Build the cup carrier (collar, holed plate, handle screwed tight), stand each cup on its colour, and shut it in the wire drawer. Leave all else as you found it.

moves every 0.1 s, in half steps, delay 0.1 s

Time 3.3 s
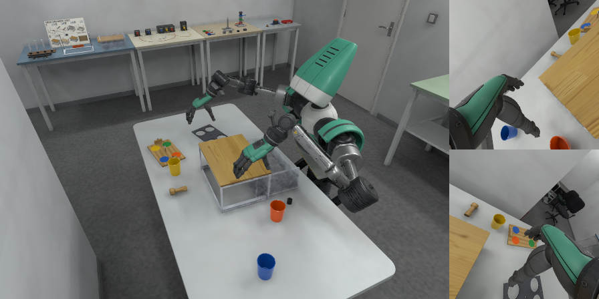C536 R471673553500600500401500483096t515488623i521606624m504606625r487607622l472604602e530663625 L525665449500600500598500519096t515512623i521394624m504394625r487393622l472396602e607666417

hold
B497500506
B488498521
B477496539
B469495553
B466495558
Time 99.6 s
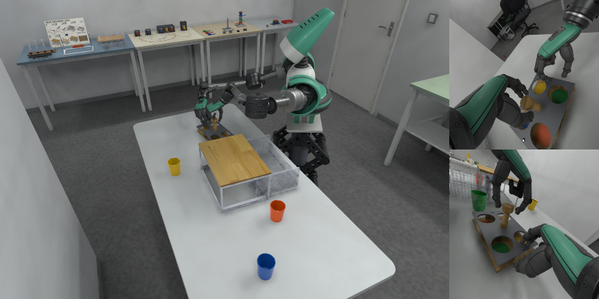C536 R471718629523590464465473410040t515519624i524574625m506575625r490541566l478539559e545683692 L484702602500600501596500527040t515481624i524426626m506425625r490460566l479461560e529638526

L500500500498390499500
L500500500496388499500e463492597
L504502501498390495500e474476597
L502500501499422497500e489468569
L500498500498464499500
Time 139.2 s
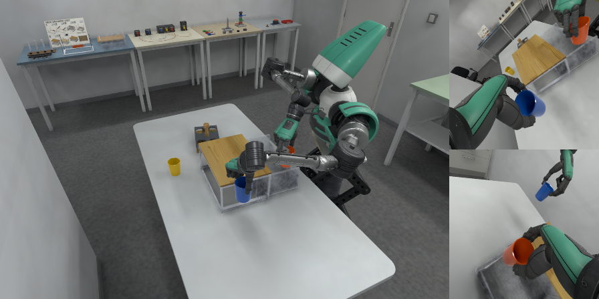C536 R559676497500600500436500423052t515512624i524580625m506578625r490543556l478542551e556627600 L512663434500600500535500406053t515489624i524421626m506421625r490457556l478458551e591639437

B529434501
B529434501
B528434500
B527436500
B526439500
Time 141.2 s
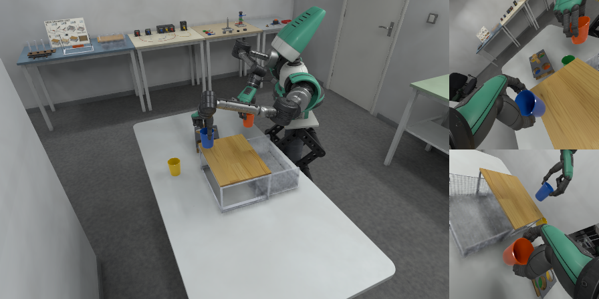C536 R527676571500600500437500423052t515512624i524580625m506578625r490543556l478542551e524627673 L481663507500600500535500406053t515489624i524421626m506421625r490457556l478458551e559639510

hold
hold
hold
hold
R500498523 L495504530500490500500
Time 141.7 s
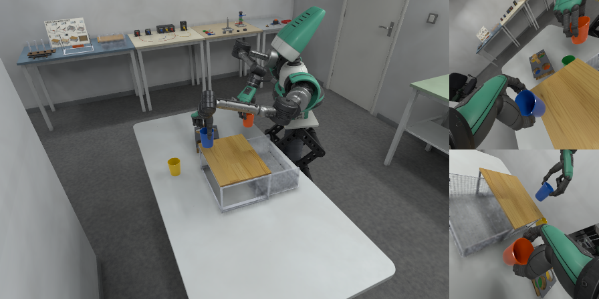C536 R527676571500600500437500423052t515512624i524580625m506578625r490543556l478542551e524627674 L481663507500600500535500406053t515489624i524421626m506421625r490457556l478458551e559639510

R499498549 L490510560500478500500
R501498571 L485516584500468500500
R501498584 L482518598500462500500
R500500585e502502584 L481520606500460500500
R501500577e507500577 L481520606502460501500
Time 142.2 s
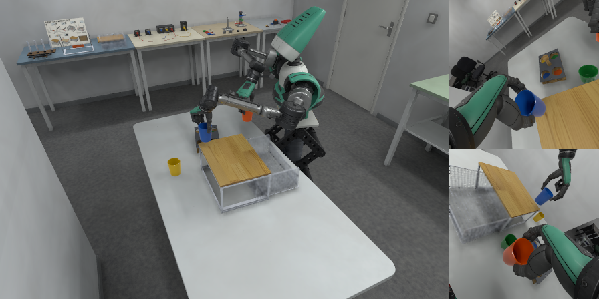C536 R527676588500600499436499423052t515512624i524580625m506578625r490543556l478542551e523627691 L476667529501600499560499420053t515489624i524421626m506421625r490457556l478458551e567643506

R501500560 L481520606501460503500
R501500543 L480520604501460503500
R500500523 L480522604502460501500
L480522604502460501500e474486514
L482528598500462500500e468478518
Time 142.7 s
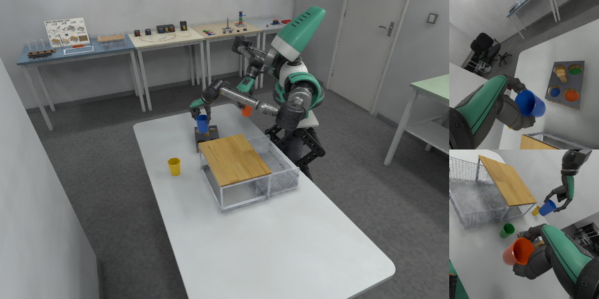C536 R527676598500600500437500423052t515512624i524580625m506578625r490543556l478542551e524628701 L471673556500600500585500447053t515489624i524421626m506421625r490457556l478458551e564642508

L484534588500466500500
L488548572502472501500
L490564554502480501500
L494578534500486500500
L497584520499492502500
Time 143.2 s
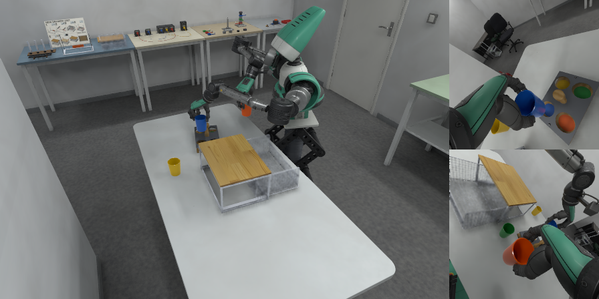C536 R527676598500600500437500423052t515512624i524580625m506578625r490543556l478542551e524628701 L467690574501600499595499468053t515489624i524421626m506421625r490457556l478458551e555641512

L499576508
L501558503
R502500501 L500530500t501490500
hold
hold
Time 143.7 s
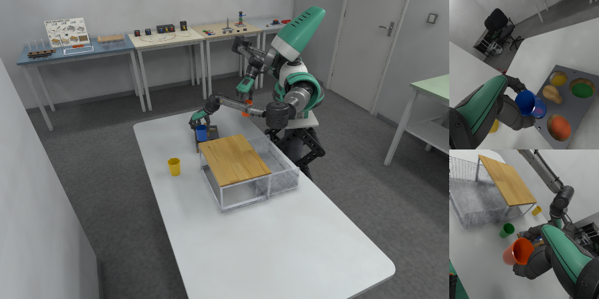C536 R527676598500600500437500423052t515512624i524580625m506578625r490543556l478542551e524628701 L467700575500600499595500469053t515489624i524421626m506421625r490457556l478458551e554645512

hold
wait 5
R498500499
hold
Rt501509500i498495500
hold
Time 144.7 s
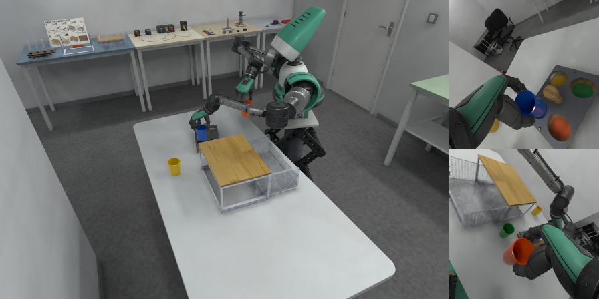C536 R527676598500600500437500423052t515512624i524580625m506578625r490543556l478542551e524628701 L467700575500600499595500469053t515489624i524421626m506421625r490457556l478458551e554645512

L502500501
L500500500
L496508494503500499500
L492516488505500498500e500498500
L493524489
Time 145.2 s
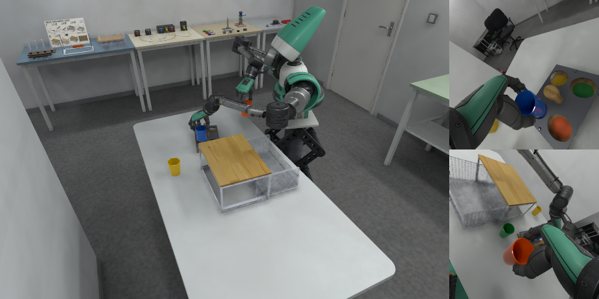C536 R527676598500600500437500423052t516512625i523580626m506578625r490543556l478542551e524628701 L466702573501600501595500469053t515489624i524421626m506421625r490457556l478458551e554645512

L497524497
L500528500
L501526503
L502524501
L500520500
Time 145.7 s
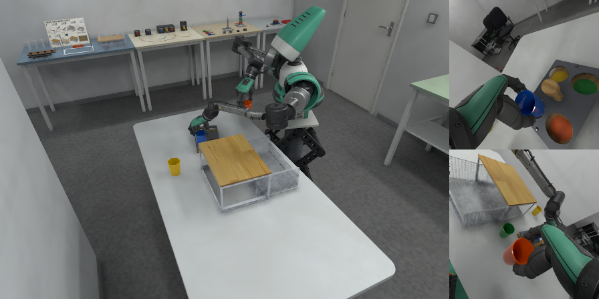C536 R527676598500600500437500423052t516512625i523580626m506578625r490543556l478542551e524628701 L466709573501600501595500469053t515489624i524421626m506421625r490457556l478458551e554647512

L500512500
hold
Rt499509499i500495499
hold
Lt501493500i500504500m500503500
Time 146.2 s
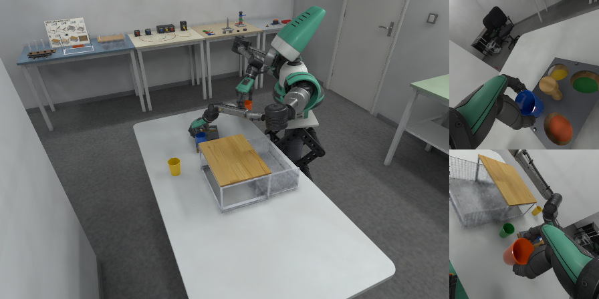C536 R527676598500600500437500423052t515512624i523580625m506578625r490543556l478542551e524628701 L466710573501600502595500469053t515489624i524421626m506421625r490457556l478458551e554647512

R502498501 Lt500498500i500501500m500501500
R502496501 L500498500t500501500i500499500m500499500
Lt500501500i500499500m500499500
L500494500t500502500i500498500m500498500
L500476500t500502500i500497500m500497500
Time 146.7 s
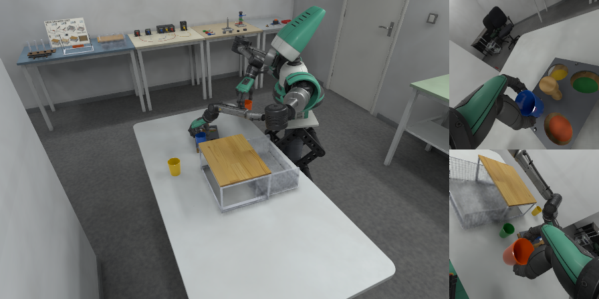C536 R527676598500600500437500423052t515512624i523580625m506578625r490543556l478542551e524628701 L466710573501600501595500469057t515491625i524419626m506419625r490457556l478458551e554647512

L500460496501498498500t500505500i500493500m500493500r500501501l500501501
L488456476501492498500t500510500i500488500m500489500r500501502l500502504
R496502499 L473464451500484500500t500508500i500489500m500489500r500502506l500501503
R478512490500496500500 L460478425497478501500m500493500r500501504l501502503
R457526479500492500500 L449492408497476501500r500501507l501501504
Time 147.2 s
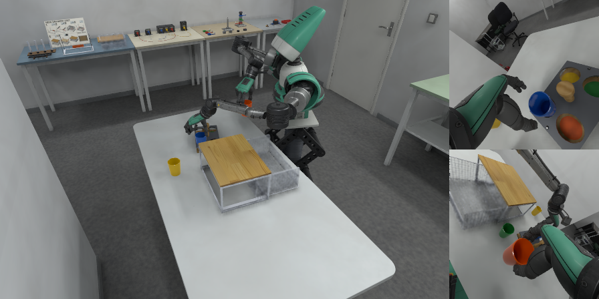C536 R526677598500600500437500422052t515512624i523580625m506578625r490543556l478542551e524629701 L461701564501600501598500479079t515501625i524406626m506406625r490459561l478460555e555645512

R435538469500490500500 L446502400498474499500l501501504e495498502
R422544462500488500500e488532476 L444502400500474500500r500501503l500499503e491492507
R417548460500486500500 L445500398499474502500r500500502l500500502
R417544460499486502500 L446496400497474501500r500500501
R418548463499486502500 L449502404497474501500
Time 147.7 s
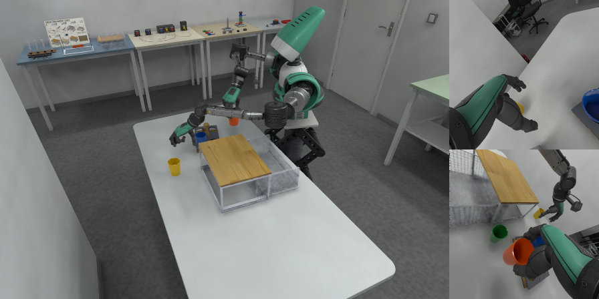C536 R503690587501600501448501415052t515512624i523580625m506578625r490543556l478542551e520638694 L445701534501600501600499505080t515501624i524406626m506406625r490460566l478461560e552645514

R416546462497486501500 L450500411497476501500
R418544463497486501500 L459502427497480501500
R425540465500488500500 L470502448499486502500
R442532472499490502500e498524454 L485498473499492502500
R460522481499492502500t501510499
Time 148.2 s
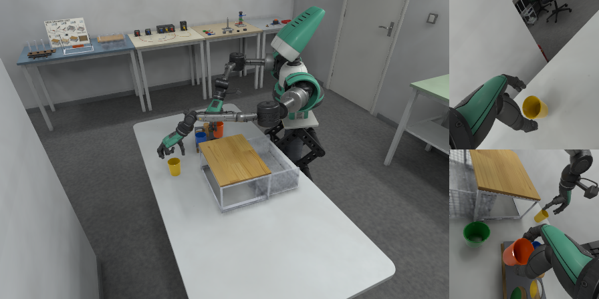C536 R486700579501600501457501410052t515512624i523580625m506578625r490543556l478542551e518649682 L437701519500600501598500518080t515501625i524406626m506406625r490460566l478461560e546647518

R480510490
hold
R500498500 L502500501
hold
hold
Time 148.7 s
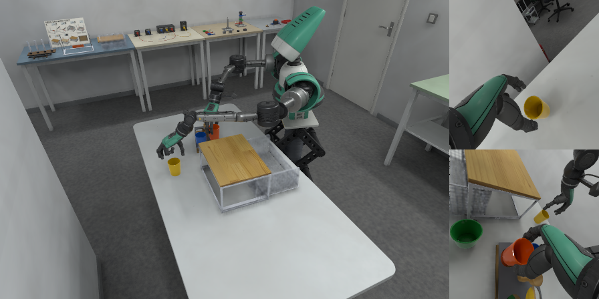C536 R483701578500600501459501409052t515512624i523580625m506578625r490543556l478542551e519650680 L438701519500600500598500518080t515501625i524406626m506406625r490460566l478461560e546647518

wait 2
R497506501497500503500 L501516496t500496500i500503500m500504500
R497514503496500505500 L503532493
R499522504497500503500 L505542493m500503500
R499524502 L501544498t500497500m500502500e499508502
R500526500 L500540500t500499500m500500499
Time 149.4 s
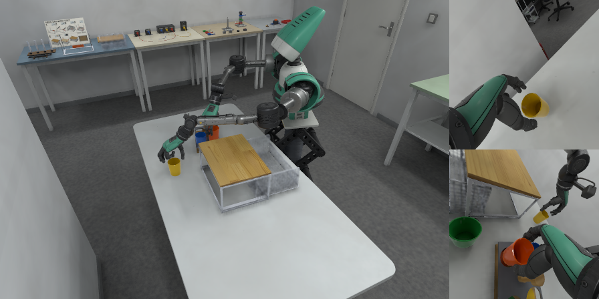C536 R482705578498600499459498409052t515512624i523580625m506578625r490543556l478542551e518652681 L438710518500600500598500518073t515497625i524408626m506409625r490460566l478461560e546649518

R500526500 L499528502t500498500m500501500
R500526500 L502516501t500501500m500499500
R500522500
R502512501
R502504501
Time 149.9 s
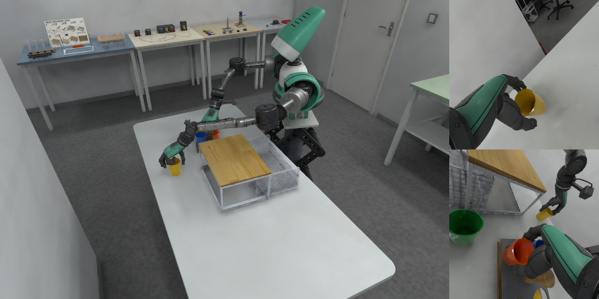C536 R482711578498600499459498409052t515512624i523580625m506578625r490543556l478542551e519655681 L438714518500600500598500518073t515497625i524408626m506409625r490460566l478461560e545650518

hold
hold
Lt500496500i500503500m500505500
hold
Lt500496500m500505500
Lt500496500i500503500m500505500
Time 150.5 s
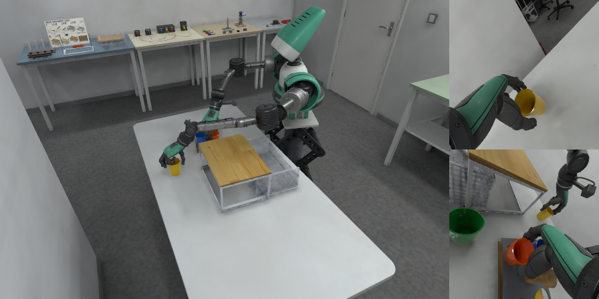C536 R482712578498600499459498409052t515512624i523580625m506578625r490543556l478542551e519655681 L438714518500600500598500518067t515494625i524411626m506413625r490460566l478461560e545650518

Lt500496500m500505500
Lt500496500i500503500m500505500
Lt500496500i500503500m500505500
Lt500496500i500503500m500505500
Lt500501500i500503500m500501500
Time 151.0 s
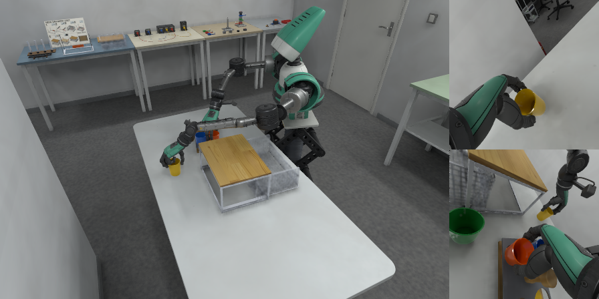C536 R482711578498600499459498409052t515512624i523580625m506578625r490543556l478542551e519655681 L438714518500600500598500518056t515489625i524416626m506420626r490460566l478461560e545650518

Li500504500m500499500
hold
Li500504500
Li500505500
Li500500499m500501500
Lt500494499i499501499m500503499r500500499l500500499
Lt500489499i499502499m500505499r500500497l501500497
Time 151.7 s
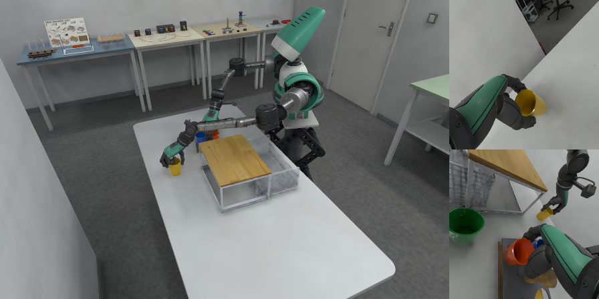C536 R482711578498600499459498409052t515512624i523580625m506578625r490543556l478542551e519655681 L438714518500600500598500518056t515491625i524420625m506420626r490460566l478461560e545650518

Lt500491500i499504500
Lt500491500i500506500m500505499r500500497l501499497
Li500507500r500500497l501499497
hold
Lr500500497l500500498
